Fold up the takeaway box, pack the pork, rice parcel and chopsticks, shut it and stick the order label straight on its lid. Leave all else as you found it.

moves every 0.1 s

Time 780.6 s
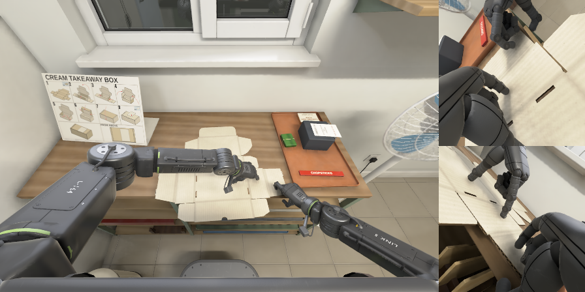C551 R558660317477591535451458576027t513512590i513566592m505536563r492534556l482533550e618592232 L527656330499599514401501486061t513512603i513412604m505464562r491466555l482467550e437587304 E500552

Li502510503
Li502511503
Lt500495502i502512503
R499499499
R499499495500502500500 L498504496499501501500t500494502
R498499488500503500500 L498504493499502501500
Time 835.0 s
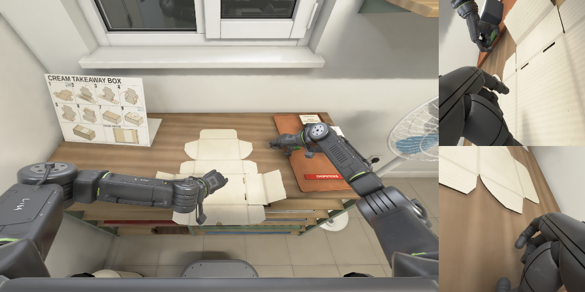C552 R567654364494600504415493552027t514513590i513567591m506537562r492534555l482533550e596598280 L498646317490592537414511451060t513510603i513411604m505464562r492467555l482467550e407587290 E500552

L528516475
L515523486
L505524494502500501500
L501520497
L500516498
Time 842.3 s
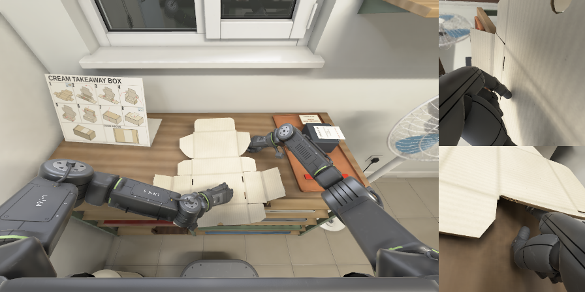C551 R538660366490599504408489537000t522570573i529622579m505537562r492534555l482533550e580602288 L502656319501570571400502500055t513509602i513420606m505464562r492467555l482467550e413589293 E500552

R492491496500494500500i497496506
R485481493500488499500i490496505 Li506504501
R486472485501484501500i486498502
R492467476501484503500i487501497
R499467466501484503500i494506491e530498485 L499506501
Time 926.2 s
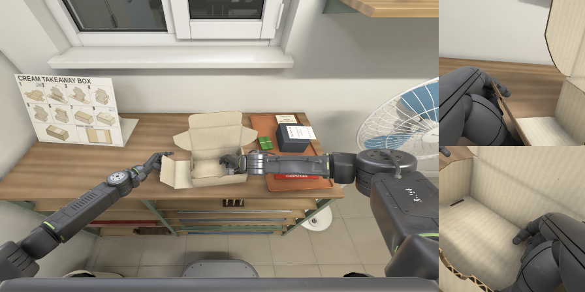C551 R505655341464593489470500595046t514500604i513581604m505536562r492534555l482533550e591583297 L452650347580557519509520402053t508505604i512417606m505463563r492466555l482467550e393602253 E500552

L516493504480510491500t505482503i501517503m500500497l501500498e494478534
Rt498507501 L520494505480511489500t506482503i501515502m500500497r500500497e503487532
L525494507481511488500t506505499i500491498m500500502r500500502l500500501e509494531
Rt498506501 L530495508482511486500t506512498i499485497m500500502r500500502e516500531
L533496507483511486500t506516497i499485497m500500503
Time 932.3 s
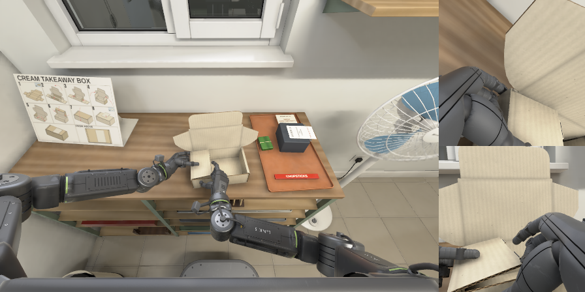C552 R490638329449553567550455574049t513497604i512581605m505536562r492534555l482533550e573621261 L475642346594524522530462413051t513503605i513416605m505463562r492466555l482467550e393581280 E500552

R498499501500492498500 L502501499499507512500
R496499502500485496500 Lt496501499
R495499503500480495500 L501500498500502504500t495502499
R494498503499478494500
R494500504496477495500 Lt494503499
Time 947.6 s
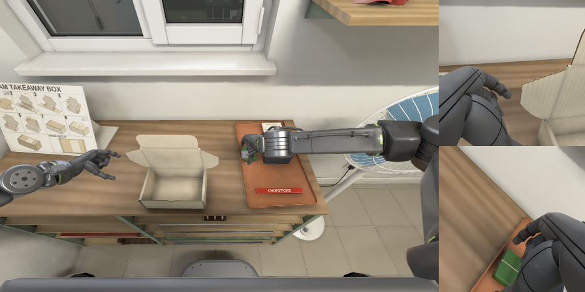C552 R525626342488599501480496598048t512498604i512581605m505536562r492534556l482533550e602557295 L416618323566574511516500401048t513502604i512419605m505463563r492466555l482468550e372555230 E500552

Rt501486497i502515495m499509519r500500510l500499504
Rt498477491i504523489m498539534r498520535l499506525
Rt498476487i505522488m498566525r496556538l495535538
Rt500484488i504515490m499564507r497572520l490566520
Rr500554500l492565495
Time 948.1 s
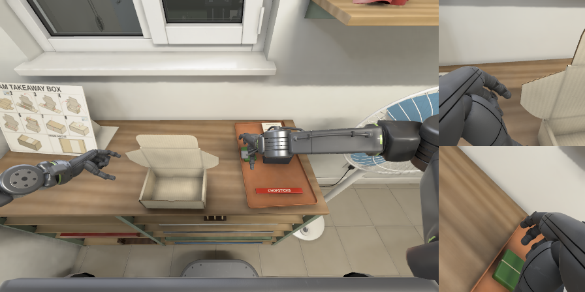C552 R525626342488599501480496598081t511472593i517607592m503596597r488582598l476565589e602557295 L416618323566574511516500401048t513502604i512419605m505463563r492466555l482468550e372555230 E500552

Rt501497496m501515494l497539482
Ri500501499r501511494l501514488
R503500502t500502502i500496503m500498503r500499502l503497503
R513501516501502499500t500508507i500491507m500491507r500491507l503491509
R525502534502504498500t500511509i500488509m500488509r500488509l502489510e501494500
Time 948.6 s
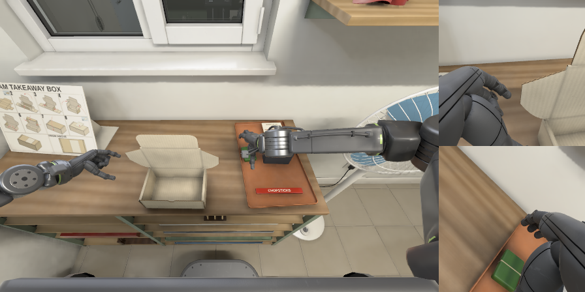C552 R526626344488599501481496598081t513472592i518606593m503607594r489604593l476598578e602557295 L416618323566574511516500401048t513502604i512419605m505463563r492466555l482468550e372555230 E500552

R534503547502505497500t500510507i500488508m500487508r500489507l500495504e500492501
R539503554503505497500t500507504i500492505m500494503r500494503l500497502e498495502
R541503556503505497500t500505503i500495503m500495503r500496502e495498504
R542503556504506497500t500505502i500497502m500496502e494499505
R542504556504506497500t500502501m500499501e489501509
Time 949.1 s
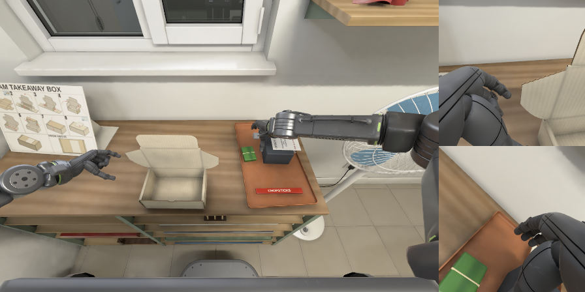C552 R540628364492600505487494599081t512484601i518594602m503594602r489593600l477588585e601555296 L416618323566574511516500401048t513502604i512419605m505463563r492466555l482468550e372555230 E500552

R542504557504506497500t501514503i499488504m500493502e485501511 Le500501501
R541503557504506497500t500500501i500499500m500499501
R541503557504506497500t500509503i500495502m500498501
R541505557504506497500t500495499i500505499m500502500l499503498
R539508554504505497500i500503499
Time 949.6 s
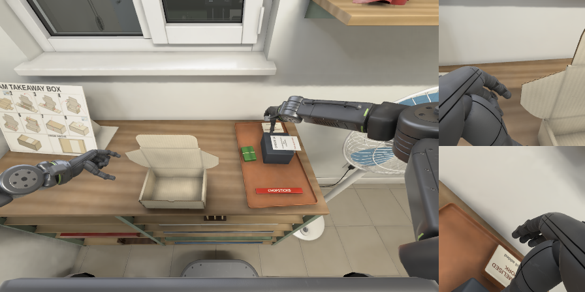C552 R556630387497600509494491599081t513492604i518589604m503591604r489593601l477589585e594557301 L416618323566574511516500401048t513502604i512419605m505463563r492466555l482468550e372555230 E500552

R531520542504504497500l499503498
R522530529l499503498
R512527515
R506517506
hold
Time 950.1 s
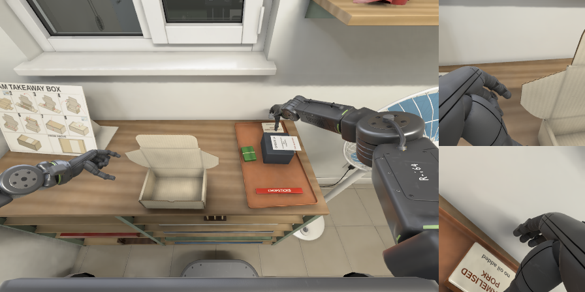C552 R565639399499599512497488599081t513486602i518592603m503592604r489593601l476591584e584566305 L416618323566574511516500401048t513502604i512419605m505463563r492466555l482468550e372555229 E500552

R501503499501501500500
hold
R501500499
hold
hold
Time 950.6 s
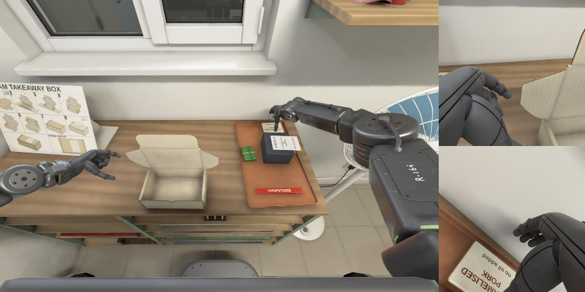C552 R565639399499599512498488599081t513486602i518592603m503592604r489593601l476591584e583566305 L416618323566574511516500401048t513502604i512419605m505463563r492466555l482468550e372555229 E500552

R499511499
R499522500
R499529500500501500500
R499529500
R500526499
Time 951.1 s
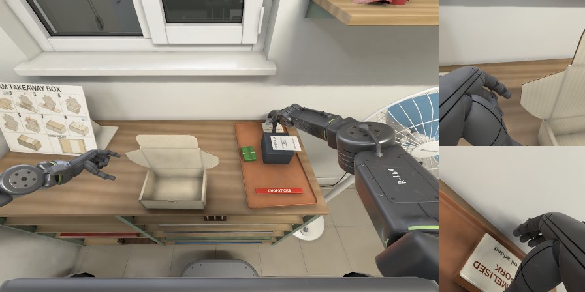C552 R564648400499599512499488599081t513486602i518592603m503592604r489593601l476591584e578573305 L416618323566574511516500401048t513502604i512419605m505463563r492466555l482468550e372555229 E500552

R500522499
R500515498
hold
R501503498
hold
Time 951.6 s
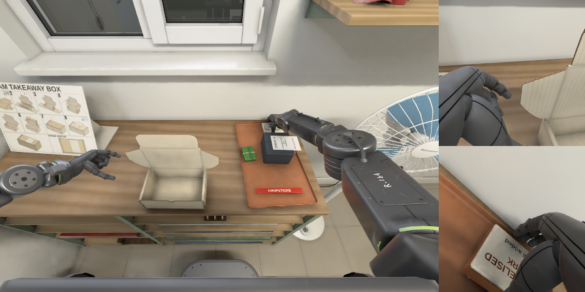C552 R564653400500599512499488599081t513486602i518592603m503592604r489593601l476591584e573578305 L416618323566574511516500401048t513502604i512419605m505463563r492466555l482468550e372555229 E500552

hold
hold
Rt500503501i500498501m500497501r500498501l500495503
Rt500506502i500496502m500495501r500495502l500494504
Ri500496502l500495503
Rr500496501l500496502
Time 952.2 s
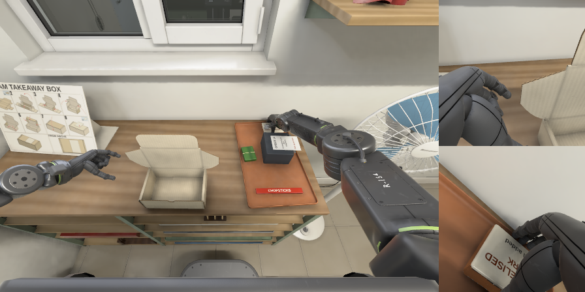C552 R564653400500599512499488599081t513491603i518588604m503588605r489589602l476585588e573579305 L416618323566574511516500401048t513502604i512419605m505463563r492466555l482468550e372555229 E500552

Ri500497501m500496501r500495500l500496502
Ri500496501m500494501
Rt500497499i500494500r500496500
Ri500495500m500495500r500495500l500497501
Ri500495500m500496500r500495500l501497501
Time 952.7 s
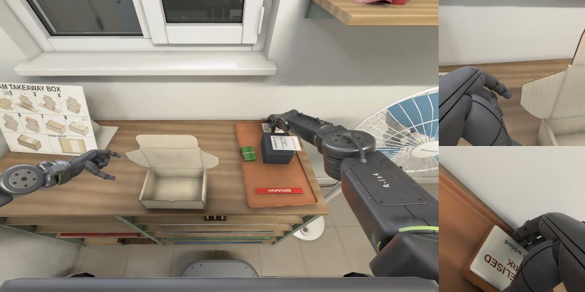C552 R564653400500599512499488599080t513489603i518581605m504581606r489582602l476579590e573579305 L416618323566574511516500401048t513502604i512419605m505463563r492466555l482468550e372555229 E500552

Ri500501500m500496499r500495500
Rm500495500r500501500l500495502
Ri500503500m500495500r500501500l500491501
Rt500506502i500499500m500499500r500500499l500494501
Rt500513503i500495501m500499500r500499500l500502499
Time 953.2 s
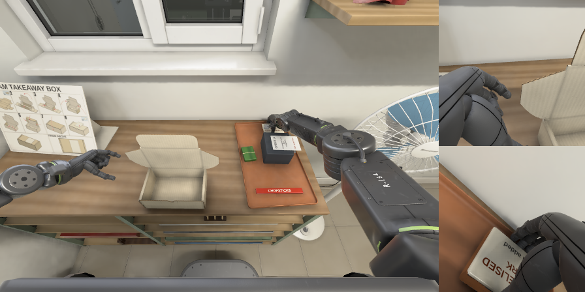C552 R564653400500599512499488599077t513491604i518582605m504578605r489580602l477571592e573579305 L416618323566574511516500401048t513502604i512419605m505463563r492466555l482468550e372555229 E500552

Rt500522503i500490501m500497500r500498500
Rt500528502i500487501m500494500r500496501l500504500
Rt501526501m500493500
Rt501524500i500489500m500491499r500496500l500499501
hold
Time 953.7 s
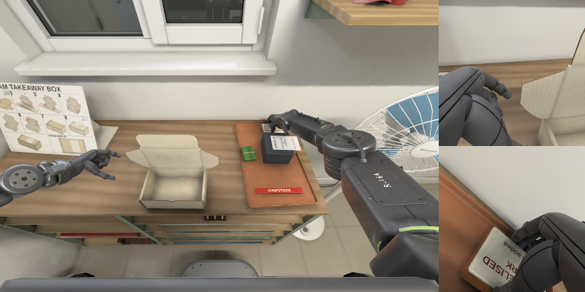C552 R564653400500599512499488599064t513500606i518576606m503576605r489577602l477576592e573578305 L416618323566574511516500401048t513502604i512419605m505463563r492466555l482468550e372555230 E500552

hold
Rt501524499r500497500l500499500
hold
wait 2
R500497499
R500485499e510483503
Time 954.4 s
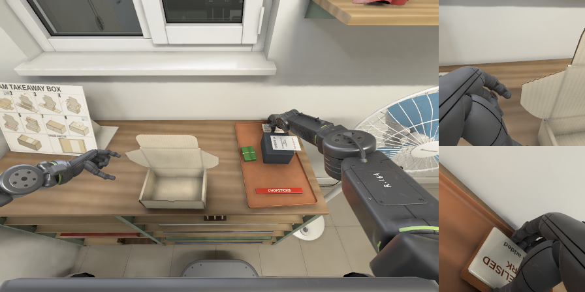C552 R564653400500599512499488599063t513500605i518575606m503576605r489577602l477574592e573578305 L416618323566574511516500401048t513502604i512419605m505463563r492466555l482468550e372555230 E500552

R500469499
R502451498
R500441494500499500500t499523499i500489500m500492499r500496500
R494442483500496500500
R485452469500491500500
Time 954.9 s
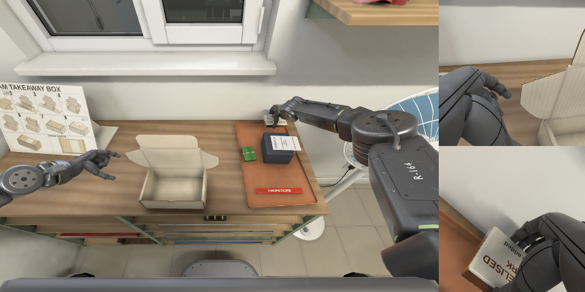C552 R564637399500599513498487599063t514500605i518575606m503576605r489577602l477574592e584563305 L416618323566574511516500401048t513502604i512419605m505463563r492466555l482468550e372555229 E500552

R476468455500487500500
R470482445499484500500e539478478
R467491439499482501500e533486480
R466496436499481501500e530491479
R465498436499480501500e526496480
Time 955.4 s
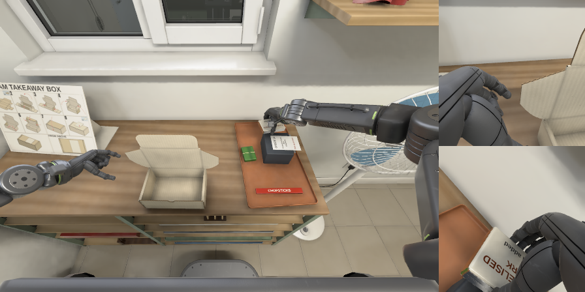C552 R553629379498599512478487597063t513501605i518575606m503576605r489577602l477574592e600555297 L416618323566574511516500401048t513502604i512419605m505463563r492466555l482468550e371555229 E500552

R464498436499480501500e522498482
R464498436499481501500e518500484
R465498436499481501500e514500487
R465499436500481500500t498523499r501496500e513500488
R465499436500480500500
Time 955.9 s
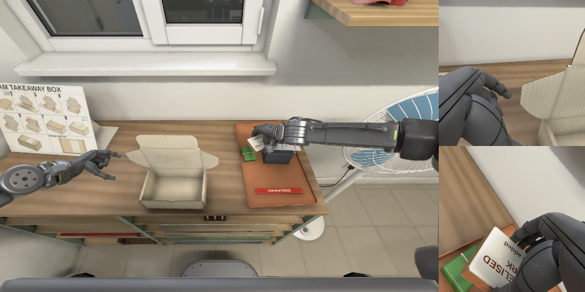C552 R538629355495599511454487588062t513501605i518575606m503576605r489577602l477574592e607555291 L416618323566574511516500401048t513502604i512419605m505463563r492466555l482468550e371555230 E500552

R465499437500480500500
R465498437499480501500
R465498437499481500500
R465498437499481500500
R465498437499480500500e495506504
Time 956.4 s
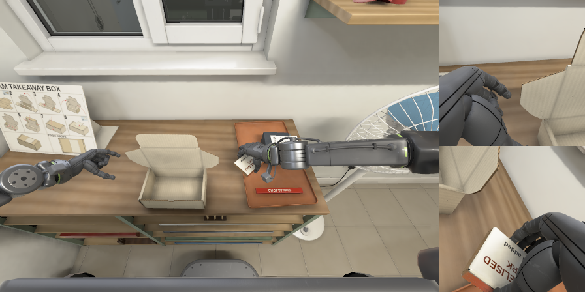C552 R525628330492599510433488573062t512501605i518575606m503576605r490577602l477574592e609556288 L416617323566574511516500401048t513502604i512419605m505463563r492466555l482468550e371555230 E500552

R465499437499480501500e492506507
R462498439500480501500e486507513
R458499443500480501500
R451498454500479500500
R443498466500478500500
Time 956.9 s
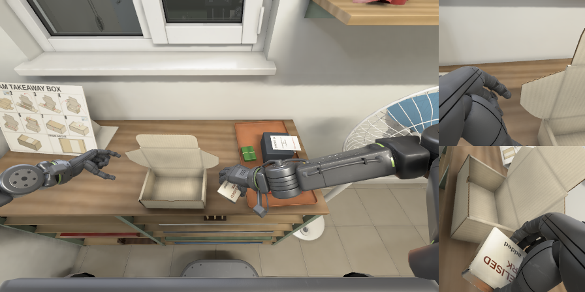C552 R508628308490599507416488552062t512501605i518575606m503576605r490577602l477574592e603560294 L416618323566574511516500401048t513502604i512419605m505463563r492466555l482468550e371555230 E500552

R437498483500479500500
R434499498500481500500e434490539
R433498509500482501500
R433498516500483501500
R433497519500483501500
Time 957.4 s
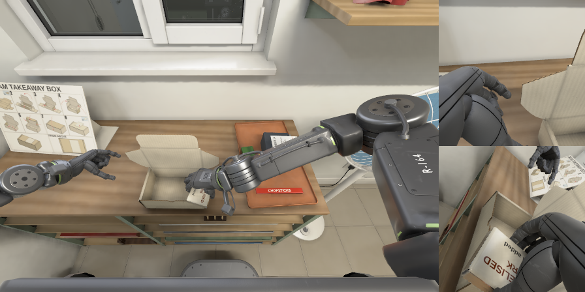C552 R483628306489599503405488528062t512501605i518575606m503576605r490577602l477574592e578557309 L416618323566574511516500401048t513502604i512419605m505463563r492466555l482468550e372555230 E500552

R433497521500484501500
R433497522500484501500
R435499522500485501500
R445507519501488501500t500523499i499490500r500496500
R458514516502491501500
